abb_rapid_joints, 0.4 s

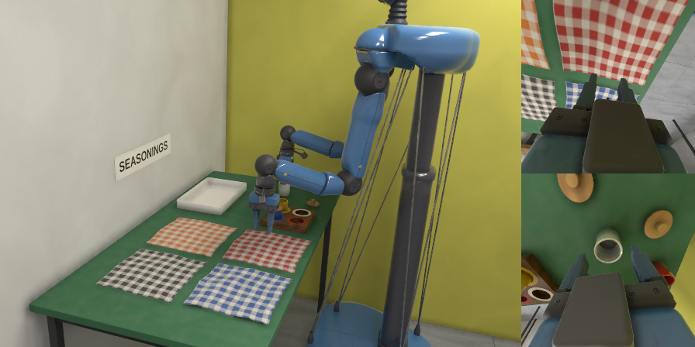R joints 3 4 99 0 -103 -4, 459 -237 879, 0 0 -100, 1 -100 0, 79. L joints 34 2 109 0 -111 -124, 375 417 922, 1 0 -100, -100 0 -1, 40. Torso joints 764. Base. Camera -34 1864 1614, 27 -91 -31, -95 -29 4
T_ROB_R: MoveAbsJ [3.2,4.0,98.6,-0.1,-102.8,-3.7], vmax, fine, tool0;
T_ROB_R: g_MoveTo 79.0;
T_ROB_L: MoveAbsJ [34.4,1.5,109.5,0.2,-110.7,-124.2], vmax, fine, tool0;
T_ROB_L: g_MoveTo 40.1;
Set_torso [764.1];
Set_base [0.0,0.0,0.0];

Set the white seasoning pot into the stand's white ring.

T_ROB_R: MoveAbsJ [3.2,3.7,94.0,-0.1,-97.7,-3.7], vmax, fine, tool0;
T_ROB_R: g_MoveTo 76.0;
